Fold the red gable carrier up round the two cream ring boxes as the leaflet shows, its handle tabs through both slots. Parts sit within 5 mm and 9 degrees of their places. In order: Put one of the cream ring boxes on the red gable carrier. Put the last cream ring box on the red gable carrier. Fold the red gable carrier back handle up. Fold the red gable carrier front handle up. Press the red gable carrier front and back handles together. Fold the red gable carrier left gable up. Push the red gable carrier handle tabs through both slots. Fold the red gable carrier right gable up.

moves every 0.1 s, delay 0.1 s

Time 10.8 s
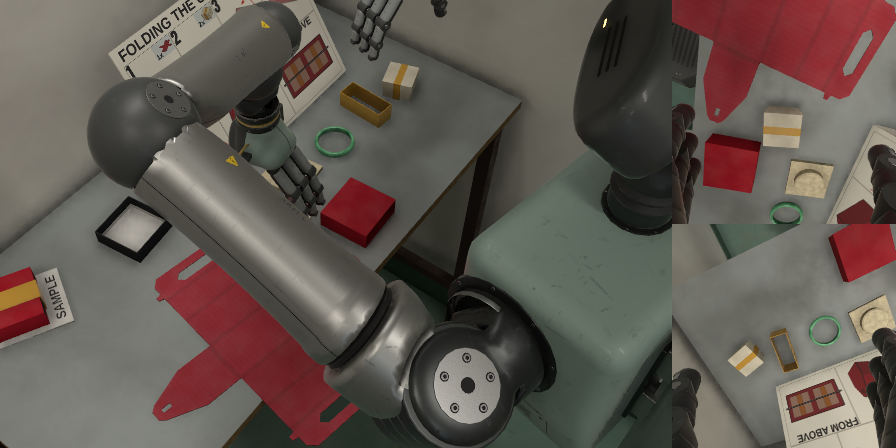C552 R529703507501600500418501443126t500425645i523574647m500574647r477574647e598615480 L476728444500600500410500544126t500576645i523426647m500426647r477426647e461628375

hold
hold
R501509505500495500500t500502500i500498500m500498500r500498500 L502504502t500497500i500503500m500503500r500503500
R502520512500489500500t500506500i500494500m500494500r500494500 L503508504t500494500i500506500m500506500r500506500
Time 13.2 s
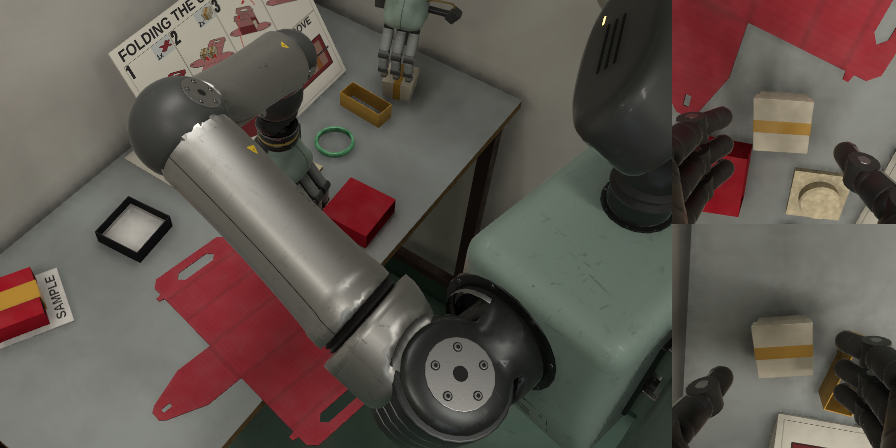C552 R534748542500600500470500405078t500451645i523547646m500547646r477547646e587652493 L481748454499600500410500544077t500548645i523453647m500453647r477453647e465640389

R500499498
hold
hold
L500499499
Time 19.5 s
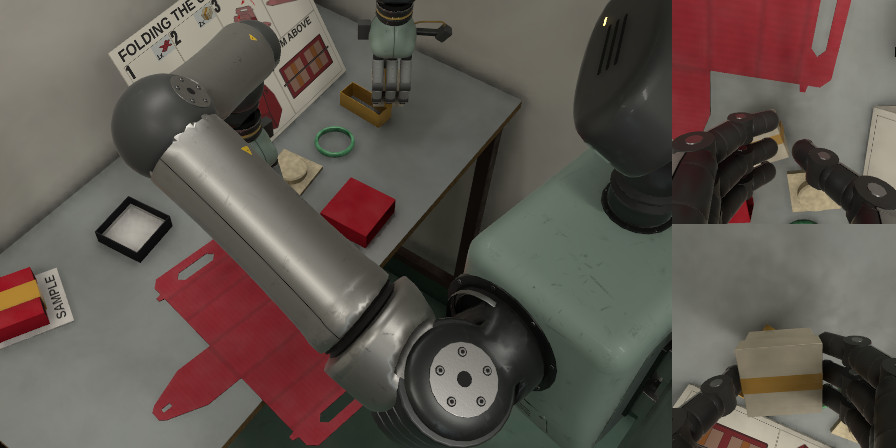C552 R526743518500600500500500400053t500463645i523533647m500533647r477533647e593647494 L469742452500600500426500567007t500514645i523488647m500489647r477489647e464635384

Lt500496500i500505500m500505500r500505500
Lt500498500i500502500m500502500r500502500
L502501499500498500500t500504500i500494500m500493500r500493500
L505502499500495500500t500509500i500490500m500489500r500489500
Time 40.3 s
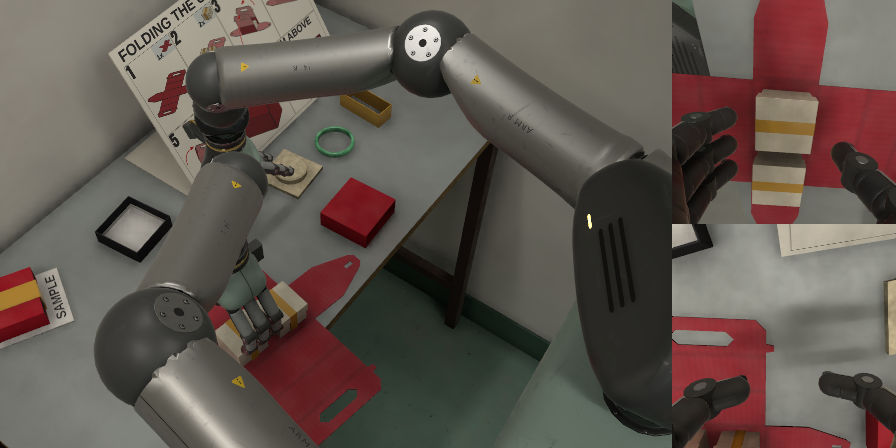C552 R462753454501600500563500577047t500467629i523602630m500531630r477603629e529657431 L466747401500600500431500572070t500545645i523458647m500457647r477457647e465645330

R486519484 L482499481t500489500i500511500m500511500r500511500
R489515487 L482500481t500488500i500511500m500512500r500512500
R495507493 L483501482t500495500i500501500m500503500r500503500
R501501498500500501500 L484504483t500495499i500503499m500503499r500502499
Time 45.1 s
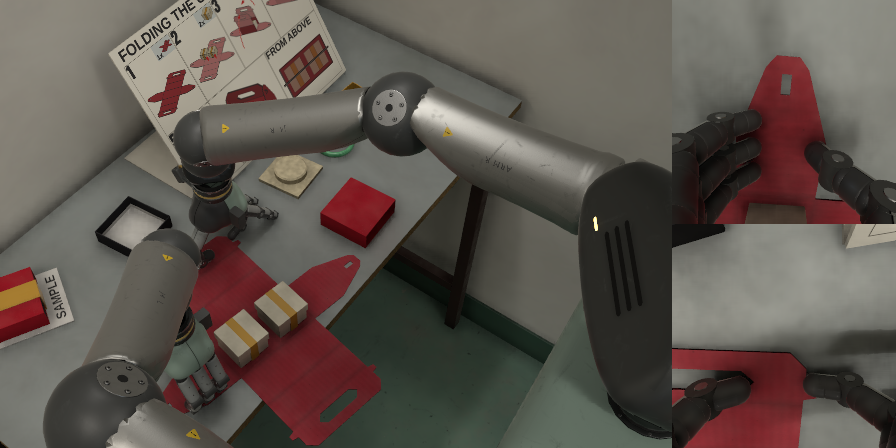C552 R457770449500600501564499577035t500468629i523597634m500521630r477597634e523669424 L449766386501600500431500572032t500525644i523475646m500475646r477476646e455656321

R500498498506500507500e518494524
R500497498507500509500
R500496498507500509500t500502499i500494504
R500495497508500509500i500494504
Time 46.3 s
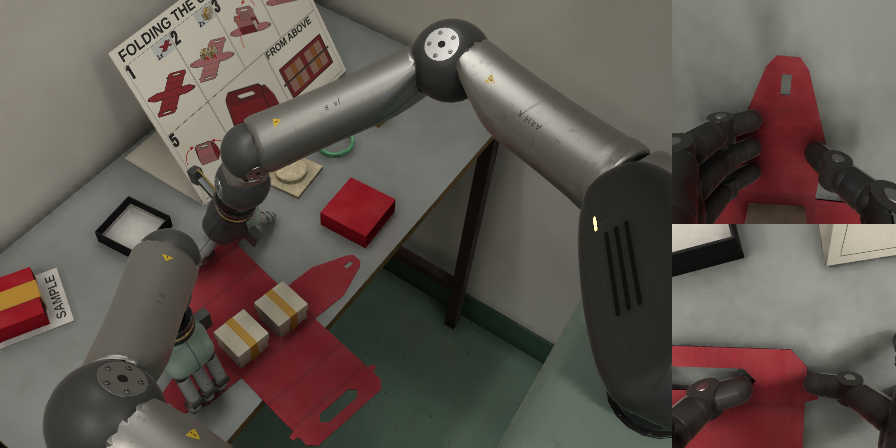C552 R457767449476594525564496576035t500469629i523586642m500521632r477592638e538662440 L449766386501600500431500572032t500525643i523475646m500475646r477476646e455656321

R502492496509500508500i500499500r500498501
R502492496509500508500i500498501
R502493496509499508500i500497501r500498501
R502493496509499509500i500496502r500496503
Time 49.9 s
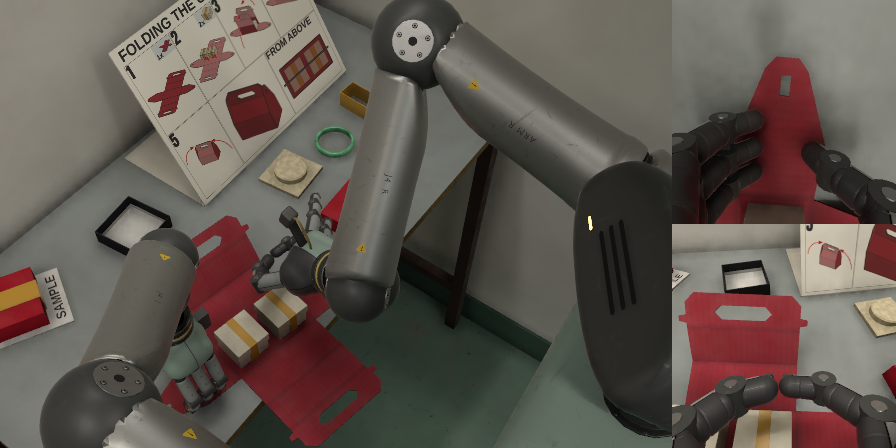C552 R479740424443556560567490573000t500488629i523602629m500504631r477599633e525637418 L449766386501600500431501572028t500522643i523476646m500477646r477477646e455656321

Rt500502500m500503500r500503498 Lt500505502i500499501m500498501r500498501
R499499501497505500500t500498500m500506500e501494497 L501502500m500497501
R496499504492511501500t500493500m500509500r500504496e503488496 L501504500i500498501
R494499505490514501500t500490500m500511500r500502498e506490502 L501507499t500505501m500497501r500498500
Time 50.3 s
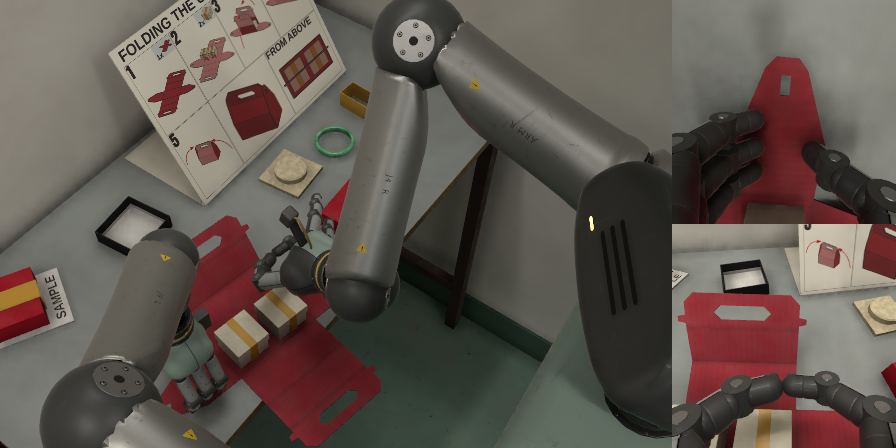C552 R479739425446558561571493570002t500489630i523602629m500509631r477601631e526634417 L449766386501600500431500572028t500523644i523476646m500477646r477477647e455656321

R494499506489515501500t500488501m500512500 L501510499t500505501i500498501r500497500
R493500506489515501500t500488501m500512500 Lt500506501m500496501
R493500507489515501500t500488501m500512500 L501510499t500507502i500498502
R493500507489515500500t500488500m500511500 Lr500497501
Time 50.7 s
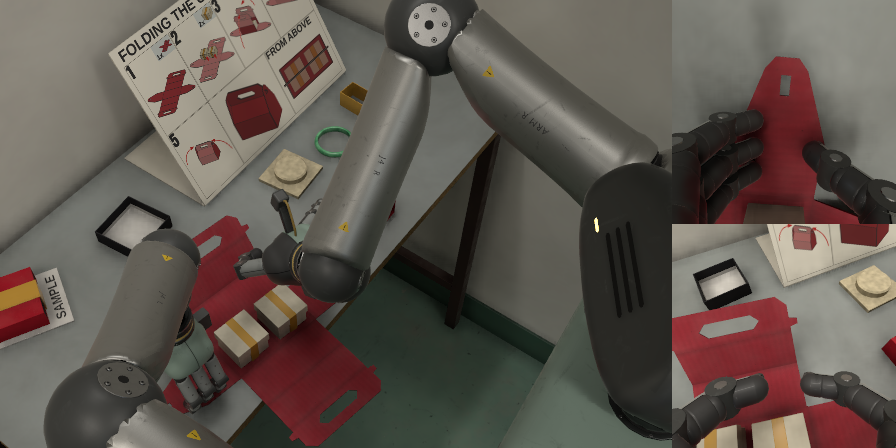C552 R477739427457565562584503555025t500478630i523602629m500521631r477602629e528633419 L449766386500600500431500572029t500523644i523476646m500477646r477476646e456656321

R493499506489514500500 Lt500508503m500495502
R493499506489514501500 Lt500509503
R493499507489515501500 Lt500510503i500497502r500497501
R493499507489515501500t500499499
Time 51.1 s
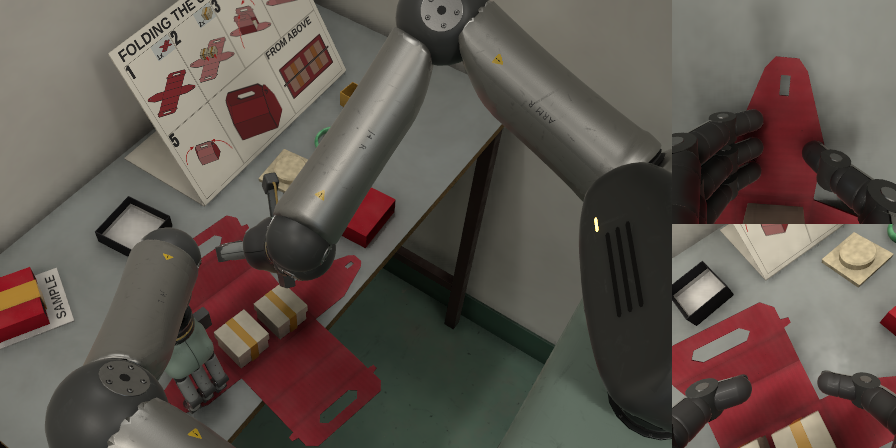C552 R474740430471576558594512531047t500467630i523602629m500531631r477602629e532634425 L449766386500600500431500572029t500523644i523476646m500476646r477475646e456656321

R493499507490515501500 Lt500511503m500494502
R494499507490515501500 Lt500512503
R494499507489515501500 Li500497502
R493499507489514501500 Lt500512503m500494501
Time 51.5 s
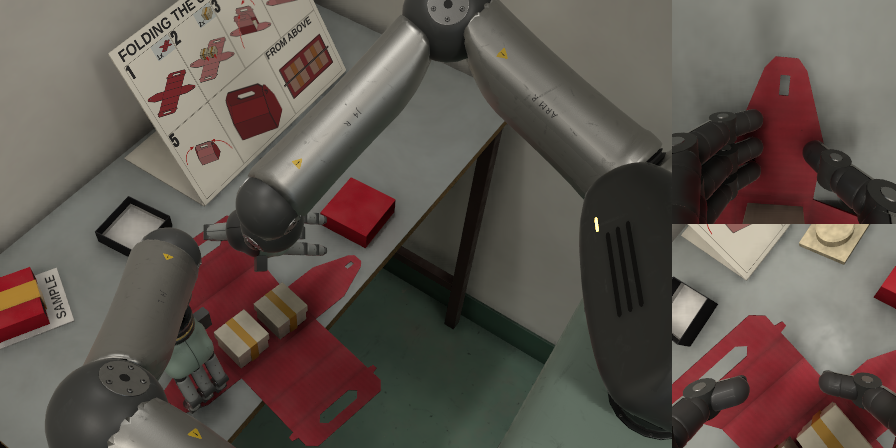C552 R472739432481584552598516509047t500467629i523602629m500532631r477602629e533636427 L449766386500600500431500572030t500524644i523475646m500476646r477475647e456656321

R493499507489514501500 Lt500513503m500493501
R494500507489515501500
R494500507489515501500 Lt500514502
R493499508490515501500 Li500496502
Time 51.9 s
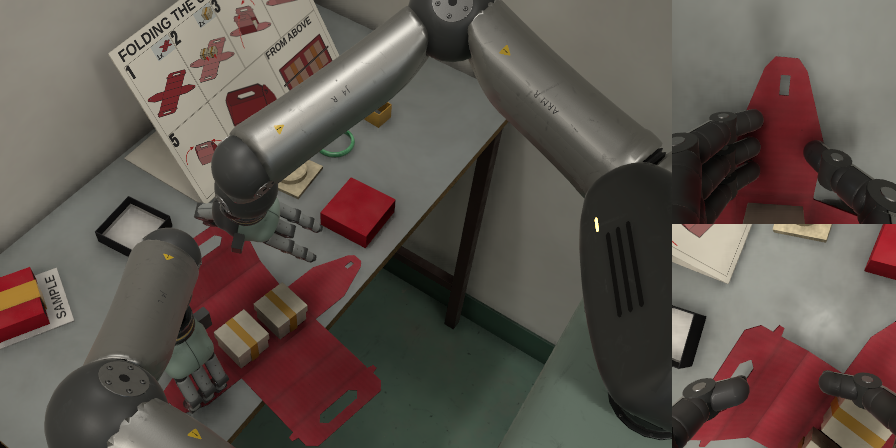C552 R469739435491592538597517480047t500467629i523602629m500532631r477602629e535639431 L449766386500600500431500572033t500524645i523476646m500474647r477475647e456656321

R493499508490515501500 Lt500514502
R494500507489515501500 Lm500496501
R494500507489514501500 Lm500497501
R494500507489514501500
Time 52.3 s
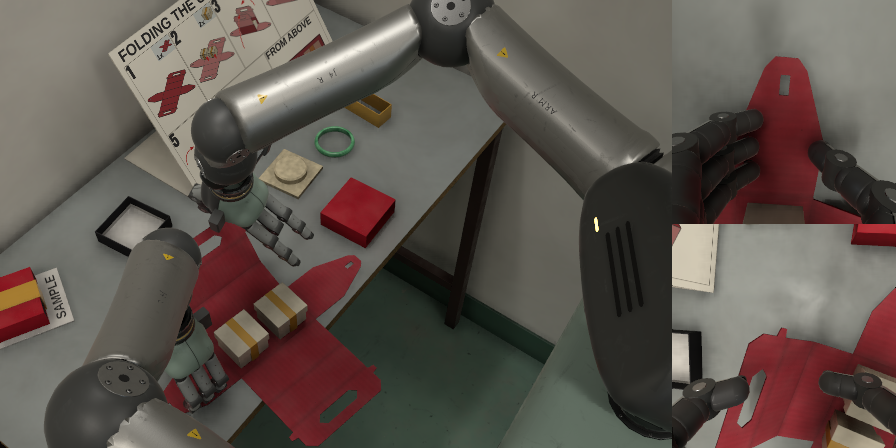C552 R466739438497597524589513456047t500467629i523602629m500532631r477602629e535643433 L449766386500600500431500572037t500528645i523476647m500473647r477474647e456656321

R494500507490515501500 Lm500498501
R495501508490515501500 Li500495502
R495502507489515501500 Lt500509503
R495505506491512501500
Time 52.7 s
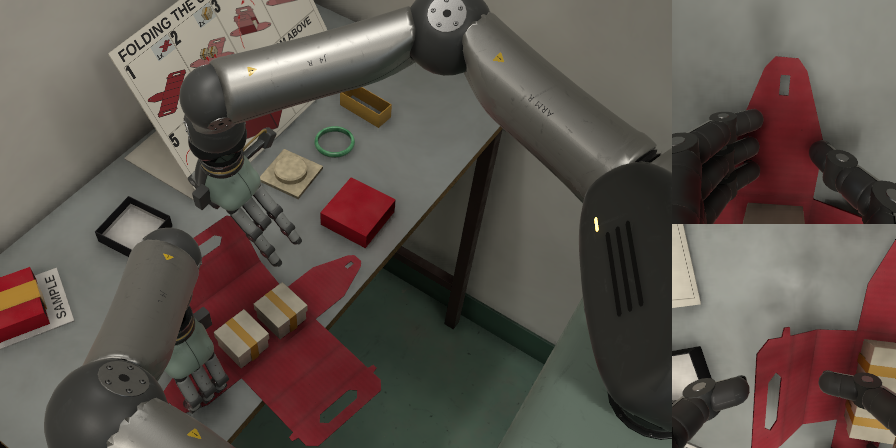C552 R464740441500599511578507438047t500467629i523602629m500532631r477602629e534646434 L449766386500600500431500572037t500529645i523476647m500473647r477474647e456656321

R496509505493509500500 Lt500508502m500499501r500499500
R497515503496505500500 Lt500508502
R498522501 Lm500500501
R500524499 Lt500507502r500501500
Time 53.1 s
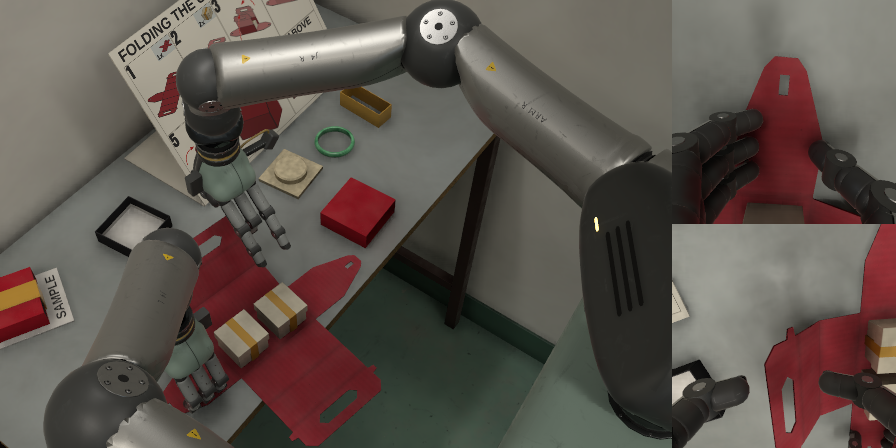C552 R462745443500600500568500427047t500467629i523602629m500532631r477602629e533653434 L449766386500600500431499572037t500528645i523475647m500473647r477474647e456656321

R502521497e499510501 Lm500501501
R506514493e504502504 Lt500506502
R511507489e508501508
R511499489t500500501m500498500e509498508 Lt500505502m500502501
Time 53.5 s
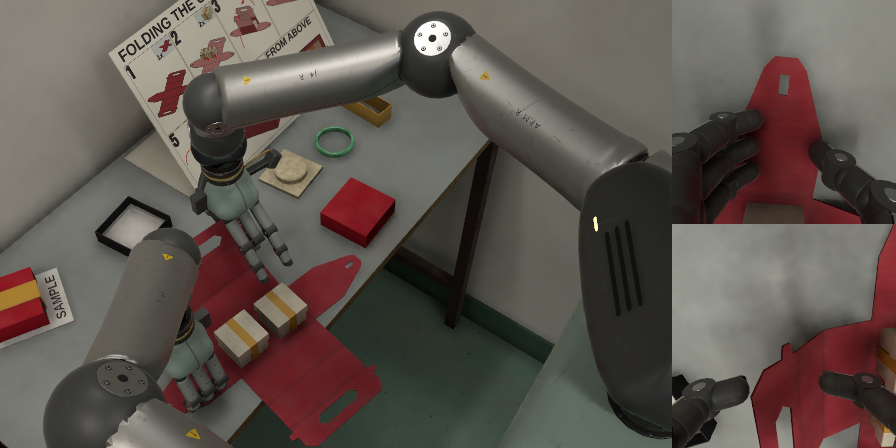C552 R464753441500600500569500427047t500467629i523602629m500532631r477602629e534655436 L449766386500600500431500572037t500528645i523475647m500473647r477474647e456656321

R508494491t500499501m500500499 Lt500505501i500495501m500502500
R506491493t500503500m500497500 Lm500503500
R504491495i500499501m500494498r500499501 Lt500504501
R504492495t500508498i500494505m500487495r500494505
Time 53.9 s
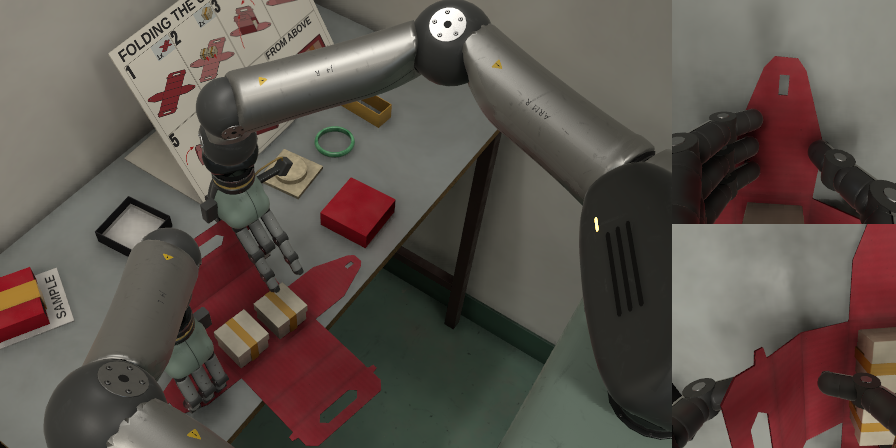C552 R467751437500600501569500427046t500467630i523602629m500531631r477602629e537653438 L449766386500600500431500572037t500528645i523475647m500473647r477475647e456656321

R504493495t500514495m500479491 Lm500504500
R504494495t500515494i500494505m500480492r500494505 Lt500503501
R505494495t500514494i500494505m500483493r500494505
R505494495t500508498i500493505m500494500r500493505 Lm500505500
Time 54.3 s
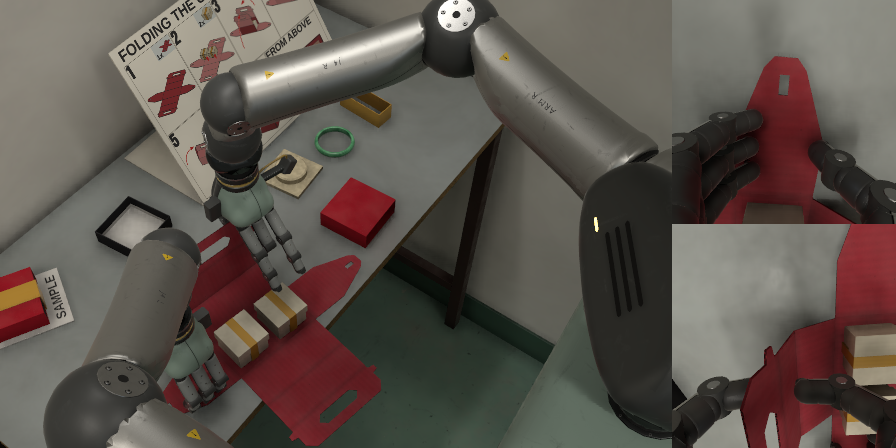C552 R469747435500600500569500427011t500480625i523596635m500509622r477596635e539651439 L449766386500600500431500572037t500528645i523475647m500473647r477475647e456656321

R505494494t500492504i500507494m500512509r500507494
R505495494t500493505 Lt500502501i500495501m500506500
R505495494t500499504m500508507
R505496494m500502502 Lm500506499
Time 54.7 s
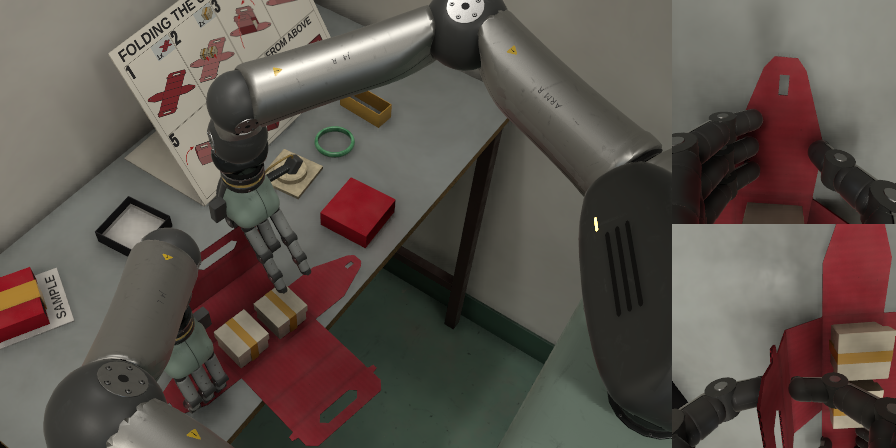C552 R472745433500600501569501427019t500479628i523600631m500515629r477600631e541649441 L449766386500600500431500572037t500528645i523475647m500473647r477475647e456656321

R505497494t500505501 Lt500501501i500495501m500507499
R504498495r500501499
Rt500503500 L502511498
Lm500498500r500501500
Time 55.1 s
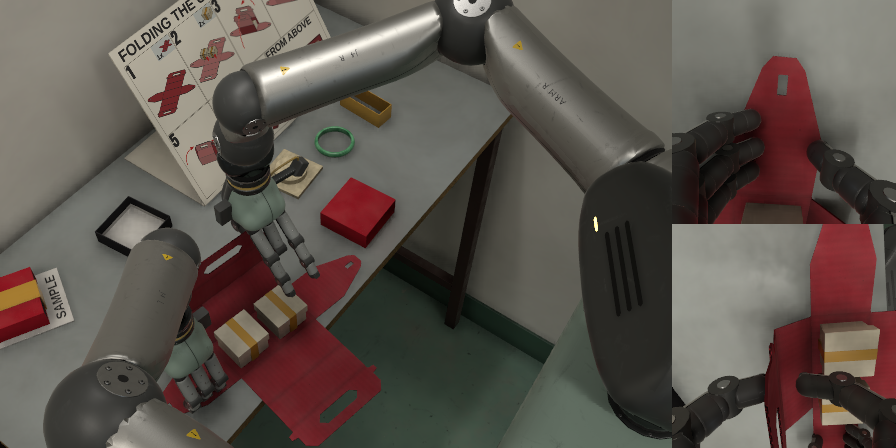C552 R474743431500600500569500427016t500483630i523602630m500516631r477602629e543649441 L448766387500600501431499572030t500527645i523474646m500479646r477474647e455656321

Rm500499500 Lm500496501
Rt500500499m500496500 Li500497502r500502500
Rt500499499m500495500 Li500498502
Rm500495500 Lm500497500
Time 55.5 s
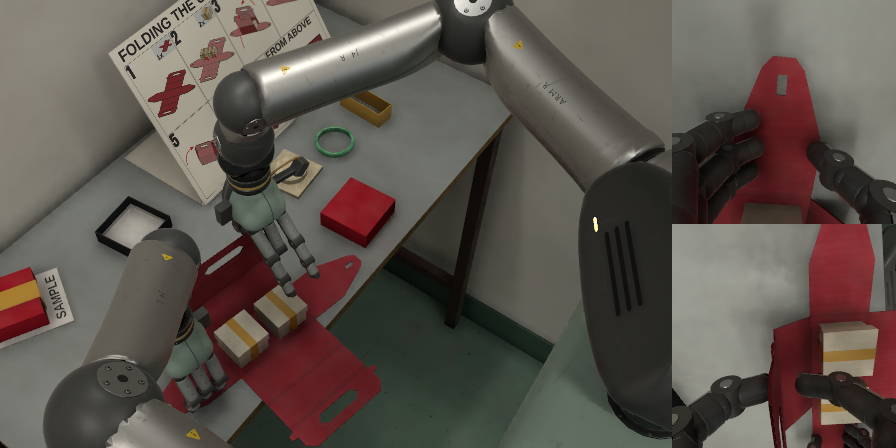C552 R473743431500600500569500427013t500484630i523602630m500515631r477603629e543649441 L448766387500600501431499572031t500526645i523473646m500477646r477474647e455656321

Rm500495500 Lr500502500
Rm500495500 Lm500497500r500502500
Rm500495500 Li500499502m500499500
Rt500502499m500499499
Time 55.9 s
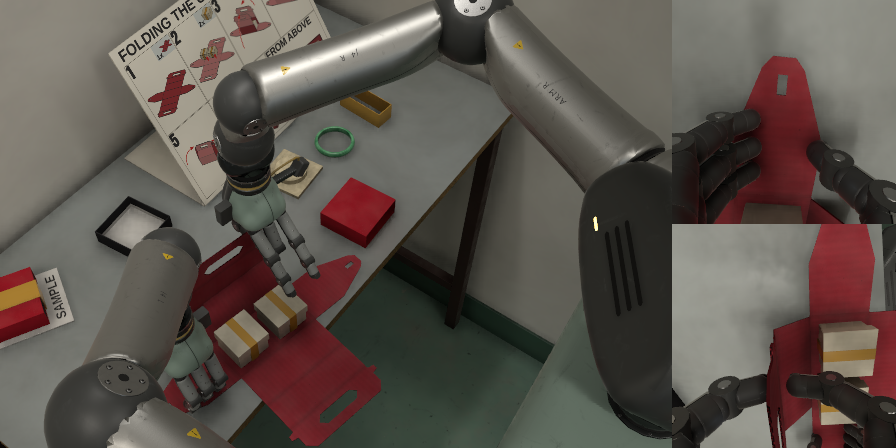C552 R474743431500600500569500427008t500482629i523602630m500508631r477603629e543649441 L448766387500600500431499572034t500527645i523474646m500475646r477475647e456656321

Rt500506497i500498502m500494495r500497502
Rt500511494i500494505m500487490r500494505
Rt500515491m500480485r500494505 Li500499502
Ri500494505m500484488r500494505
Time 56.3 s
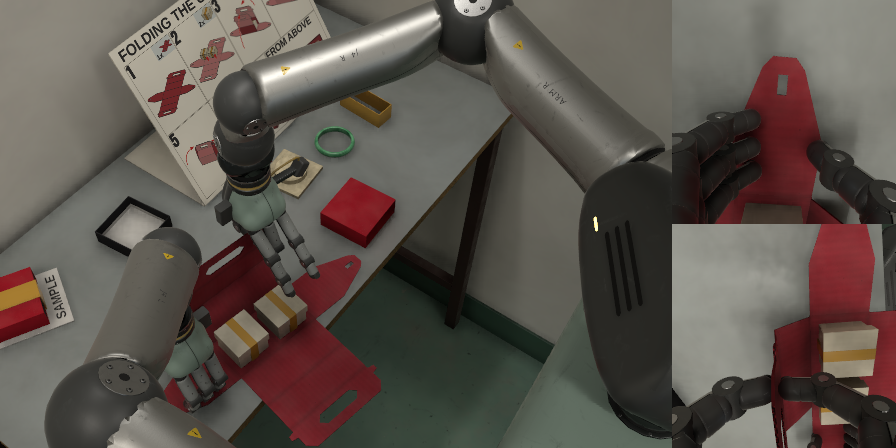C552 R474743431500600500569500427000t500487627i523599633m500502627r477599632e543649441 L448766387499600500431499572034t500527645i523474647m500475646r477476647e456656321

Rt500514492i500494505m500482487r500494505 Li500500501r500499500
Ri500493505m500481487r500493505
Rt500514492m500480486r500493504
Rr500493504
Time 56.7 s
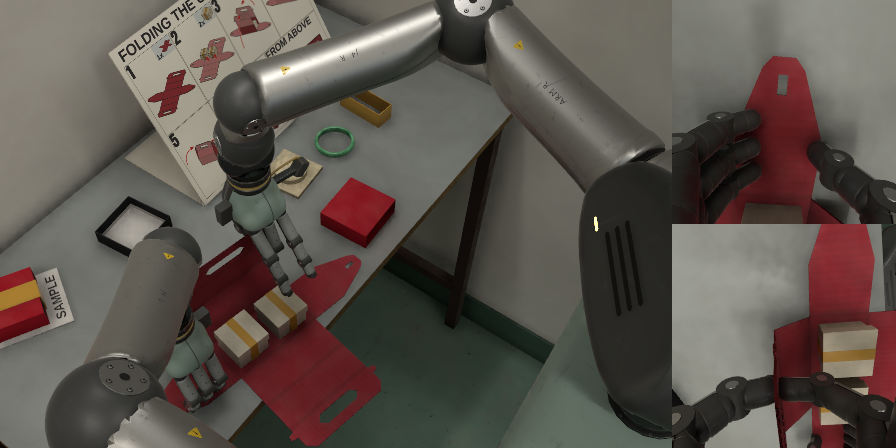C552 R474743431500600500569500427000t500488628i523591639m500503628r477591638e543649441 L448766387499600500431499572034t500527645i523474647m500475646r477476647e456656321

Rt500514491i500496503r500493504 Li500501502r500499500
Ri500495503m500480484r500493504
Ri500497502r500493504
R499500500
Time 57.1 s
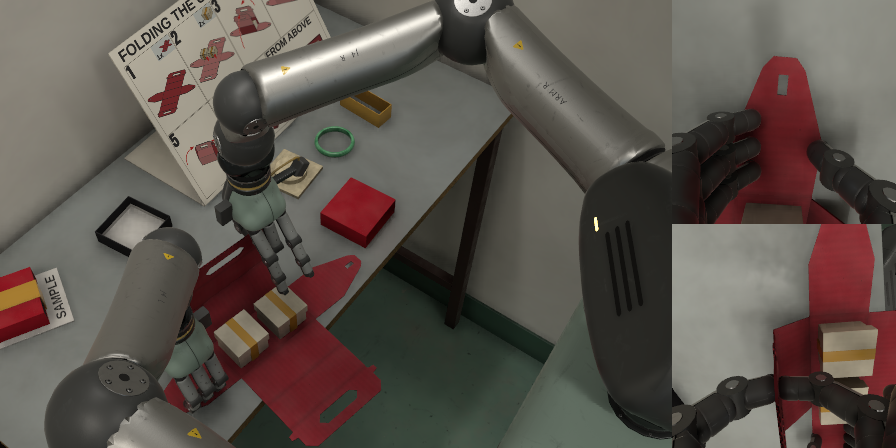C552 R474743431500600500569500427000t500488628i523586642m500502628r477583643e543649441 L448766386499600500431499572035t500527645i523474647m500475646r477475647e456656321

R498500501 Lt500501501i500501501
hold
hold
R505496494e503492500
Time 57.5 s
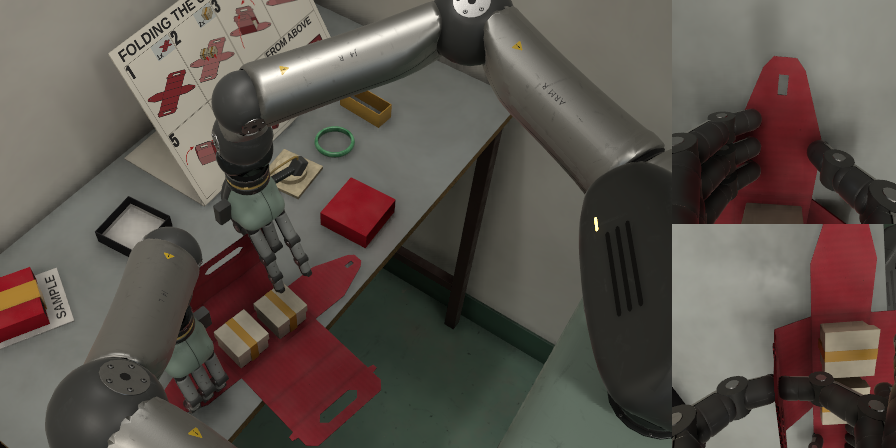C552 R473743431500600500569500427000t500488628i523586642m500502628r477579645e542649441 L448766386499600500431499572035t500527645i523474647m500475646r477475647e456656321

R510492489e506485500
R513491486e508488502 Li500502501
R513494485e509494504 Lt500501500
R514498485e507498504
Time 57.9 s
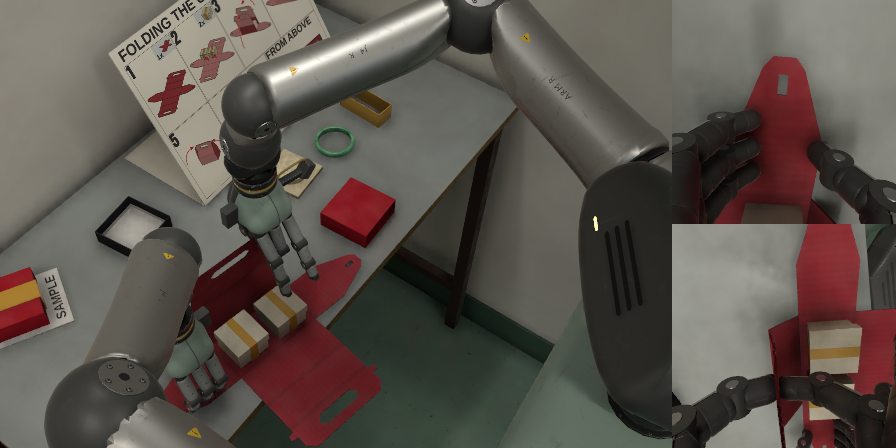C552 R477741426500600501569501427000t500488628i523586642m500502629r477579645e546644442 L448766386499600500431499572034t500527645i523474647m500475646r477475647e456656321

R514500485e506499504
R514501485 Li500502501
R512501486 Lt500500501
R502500497
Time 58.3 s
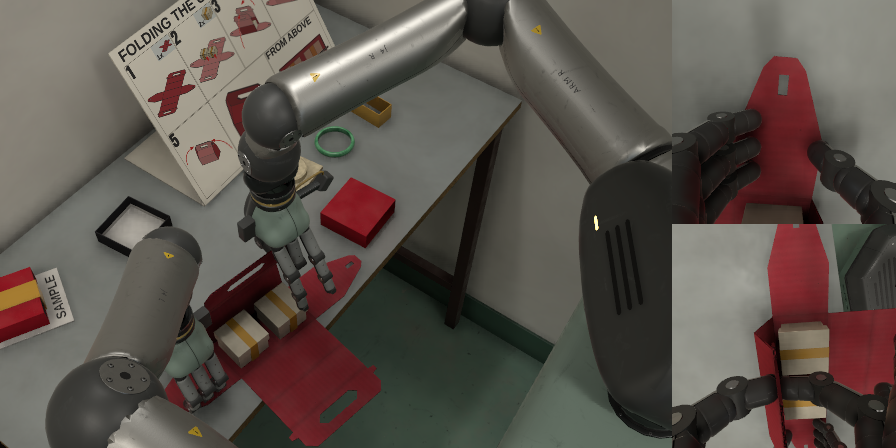C552 R483741420500600501569501427000t500488628i523586642m500503629r477579645e549644444 L449766386500600500431500572035t500527645i523474647m500475646r477475646e456656322

R491499509
R485498514
R485499514t500511493m500484488r500499500
R486502513t500504498m500494497r500499500 Li500503501
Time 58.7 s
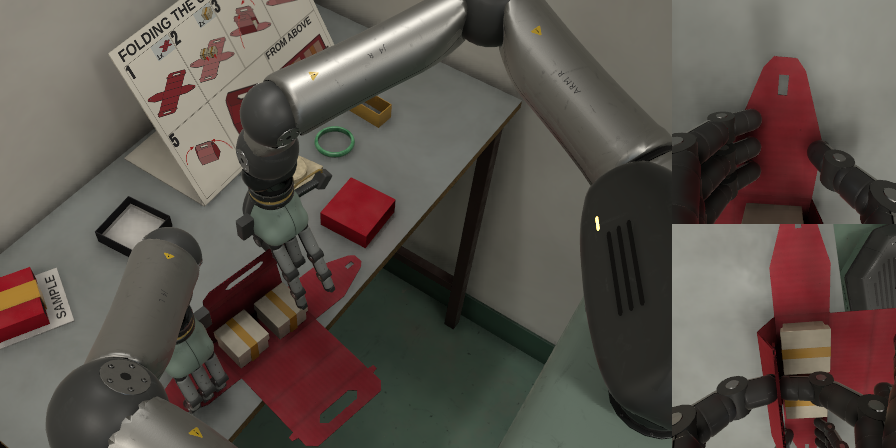C552 R481740423500600500569500427000t500488628i523586642m500502629r477579645e547644443 L448766386499600500431500572035t500527645i523474647m500475646r477475646e456656321

R488504512t500499500m500500501r500501500 Lt500500501
R488505512m500501500r500501500
R488505512t500499500 Lt500499501
R488506512t500499499m500501499
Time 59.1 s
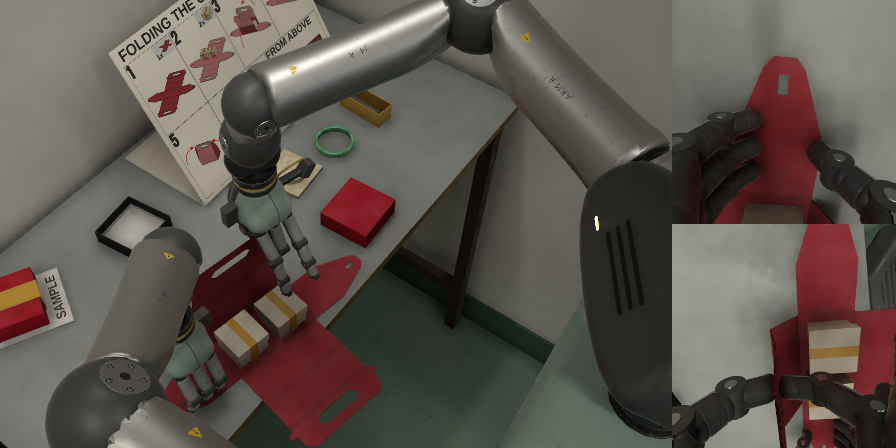C552 R475741429500600500569500427000t500486629i523586642m500503629r477579645e544645441 L448766386499600500431499572035t500527645i523474647m500475646r477475646e456656321

R489505511t500497500m500503500
R491503508t500493500i500505496m500510501r500507496
R494502506t500490500i500509494m500515501r500513492
R496501505t500489500i500513491m500515501r500517489 Li500504500
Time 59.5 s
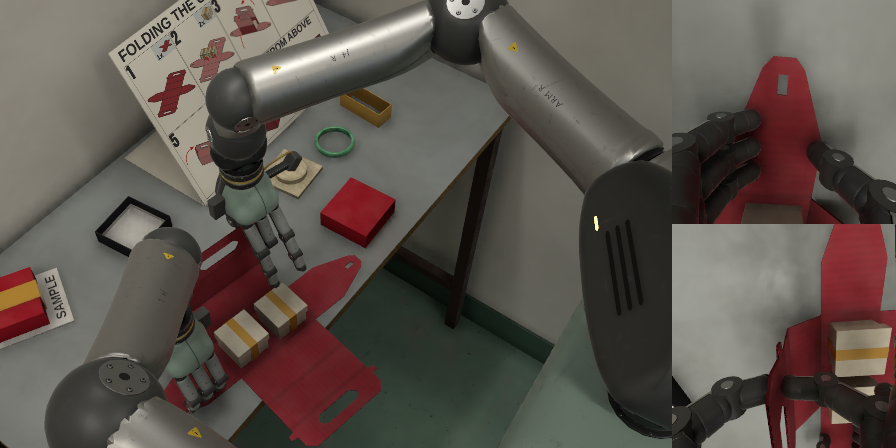C552 R470744434500600500569500427010t500482629i523588640m500510629r477583643e540647439 L448766387499600500431499572034t500527645i523474647m500475646r477475646e456656321

R496500504t500489500i500510492m500513501r500513491
R495501504t500489501m500512501r500511492
R495501504t500490503i500504496m500511500
R495501504t500494502i500507494m500507500r500504496 Li500505500
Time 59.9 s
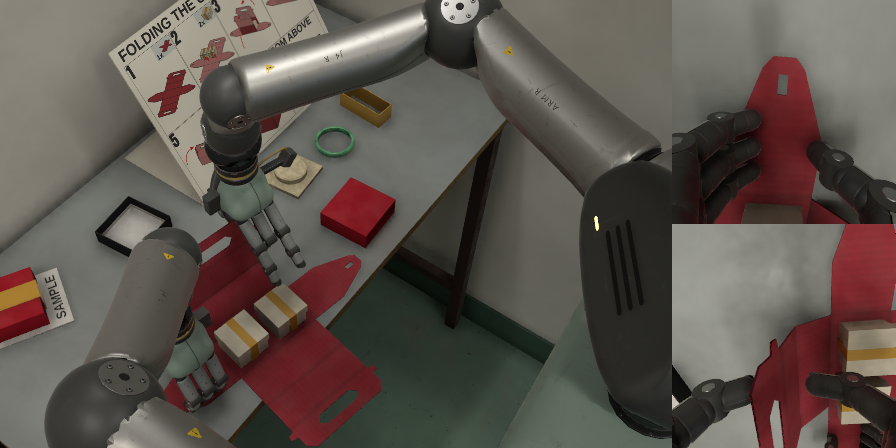C552 R468744436500600500569500427039t500470629i523597634m500526631r477600632e538648438 L448766387499600501431499572034t500527645i523474647m500475646r477475646e456656321

R496500505t500498500
Ri500504496r500501499
R499500500t500501499i500502498
R499500499r500503498
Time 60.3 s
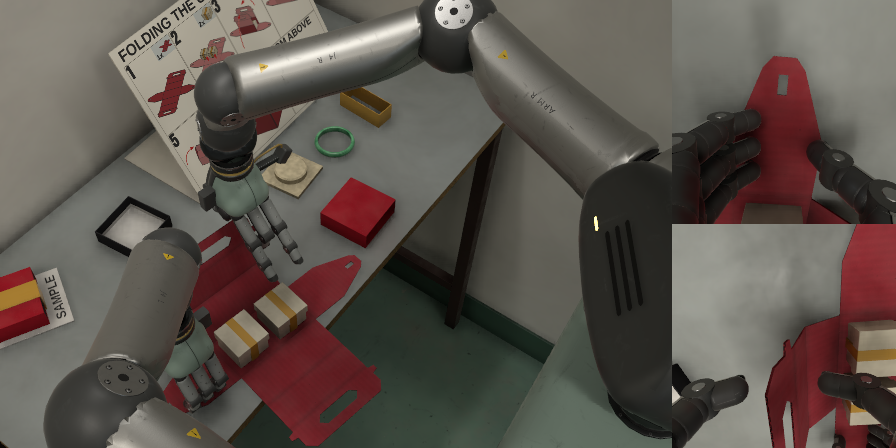C552 R467744437500600500569500427047t500466629i523602630m500531630r477599632e537648437 L448766386499600501431499572034t500527645i523474647m500475646r477475646e456656321

Rr500504497
R500497500r500502498 Li500506500
R501481499502500502500
R503467496503500504500r500501499e511478502
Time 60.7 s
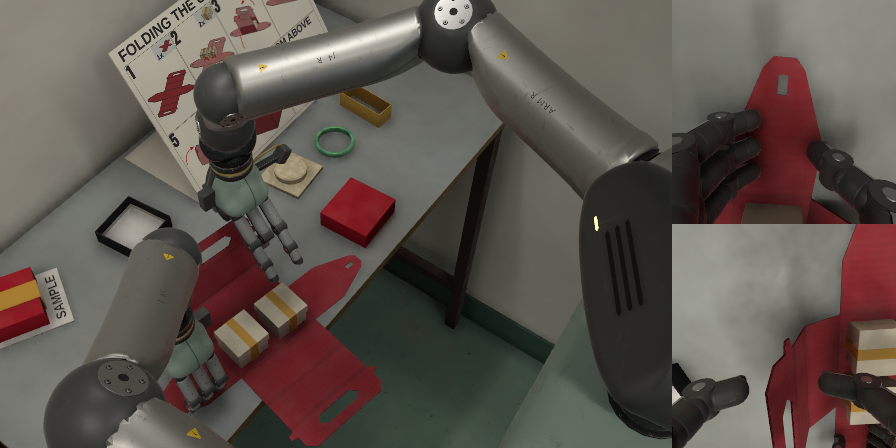C552 R467743437500600501569501427047t500467629i523603629m500531630r477602630e539646437 L448766387499600501431499572034t500527645i523474647m500475646r477475646e456656321

R513473486504500504500 Lt500499500
R524487474505500504500
R532498465505500504500 Lt500499500i500506500
R535504461504500504500
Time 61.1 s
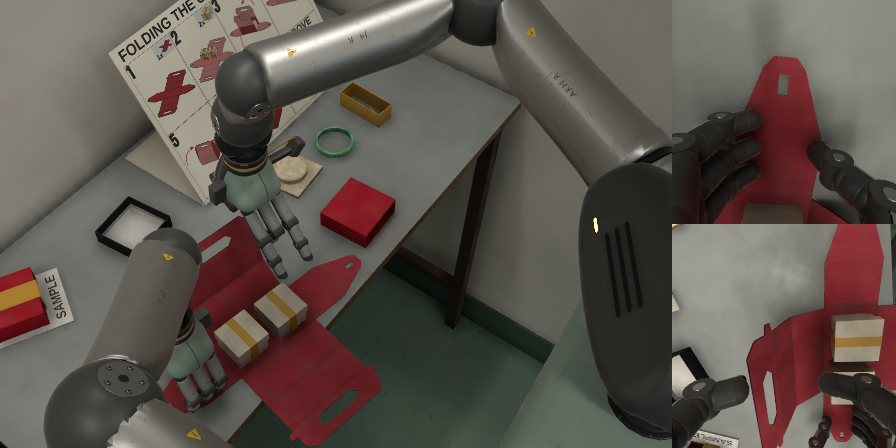C552 R474733430493599508568511428047t500467629i523603629m500531630r477601631e549640442 L448766386499600500430499572035t500527645i523474647m500475646r477475646e456656321

R536506460504500504500
R536506459504500504500e506489499
R535509460504500504500e498485492 Li500507500
R535514461505500504500e491492491
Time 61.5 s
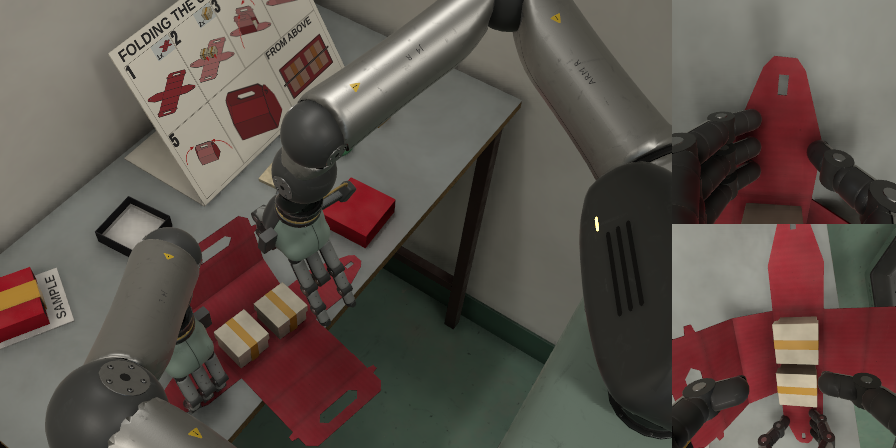C552 R490736412486598515567521429047t500467629i523603629m500531630r477601630e552636443 L448766386499600500430499572035t500527645i523474647m500475646r477475646e456656321

R533522464505500504500e481503489
R530528466505500505500e470510484
R529533467505500505500e460516477
R528535469505500505500e452513462 Lt500498500
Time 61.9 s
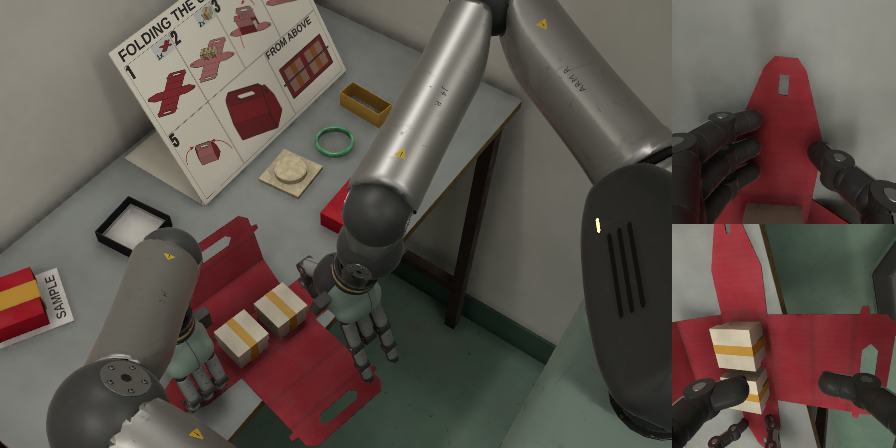C552 R504746397478595523565532431047t500467629i523603629m500531630r477601630e539639435 L449766386499600500430499572035t500527645i523475647m500475646r477475646e456656321

R528537469506500505500e443515445
R526534472506500505500e445525438
R517521482e468521461
R506507493
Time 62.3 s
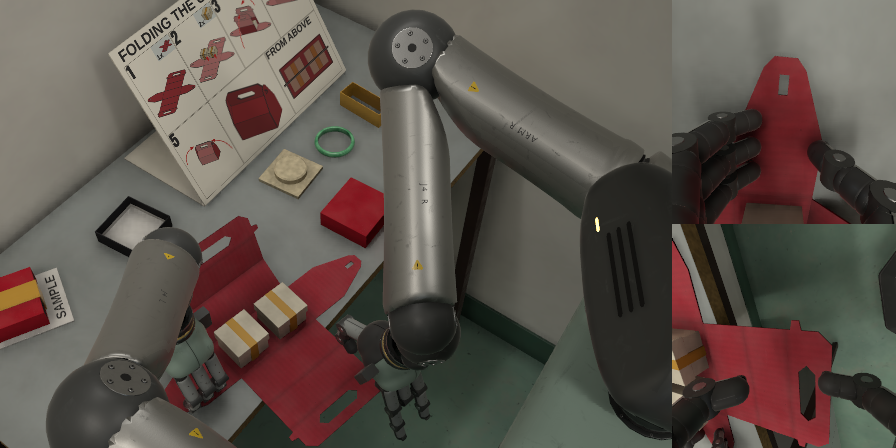C552 R515761385471591531563542435047t500467629i523603629m500531630r477601630e519647413 L449766386500600500430499572035t500527645i523475647m500475646r477475646e456656322

Lt500497500
hold
hold
hold
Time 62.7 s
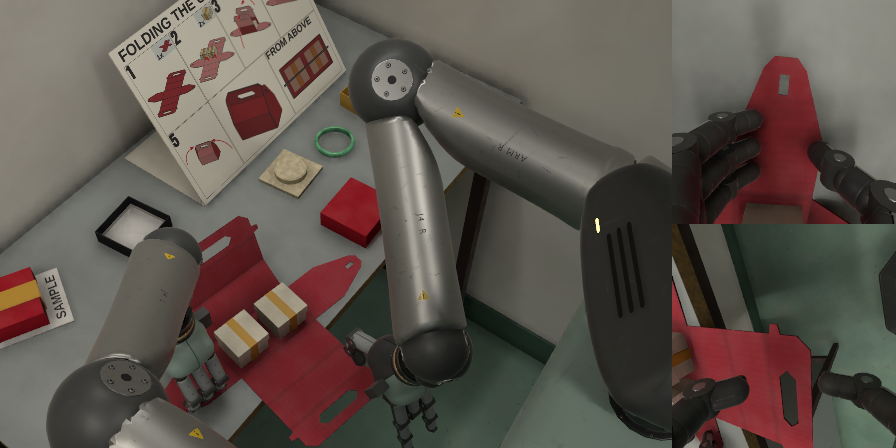C552 R516761385471591531562542434047t500467629i523603629m500531630r477601630e519648413 L449766386499600500430500572035t500527645i523475647m500475646r477475646e456656321

R499513502e497505497
R497524504e495515497 Lt500497500
R495525506
R493519508 Lt500496500
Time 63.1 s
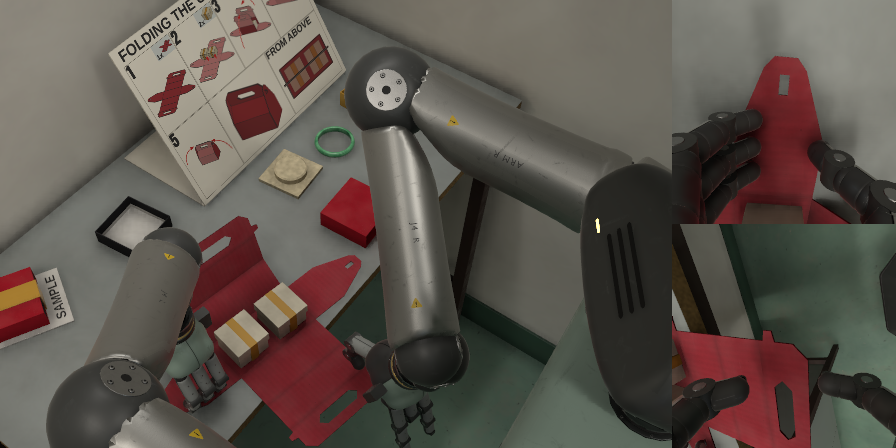C552 R515768386471591531562542434047t500467629i523603629m500531630r477601630e517653413 L449766386500600500430500572035t500527645i523475647m500475646r477475646e456656322

R489510512
R486501514
R490490511 Li500506500
R496481504m500498500r500501499
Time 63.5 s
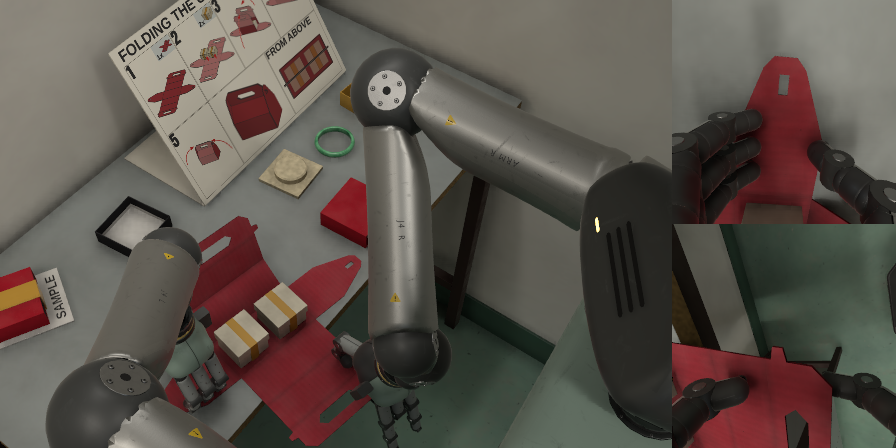C552 R510771391471591531562542434047t500467629i523603629m500531630r477601630e521652419 L449766386500600500430500572035t500527645i523475647m500475646r477475646e456656321

R499479501t500500501
R499482500t500505499i500496503m500491497r500499501
R498483501t500510497i500494505m500484493r500497502
R498483502t500511496i500494505m500483493r500494505e508482503 Lt500496500
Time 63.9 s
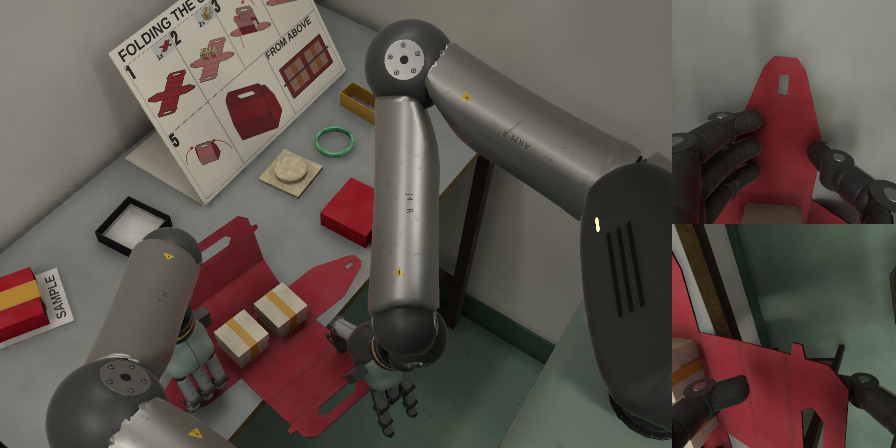C552 R510764391471591531562542434043t500467629i523602630m500528630r477600631e523646420 L449766386499600500430499572035t500527645i523475647m500475646r477475646e456656322

R497484504t500511496i500494505m500485493r500494505
R495484504t500505499i500494505m500494499r500494505
R495485505t500508499i500493505m500493500r500493505
R495486506t500496503i500508493m500509508r500508493 Li500507500
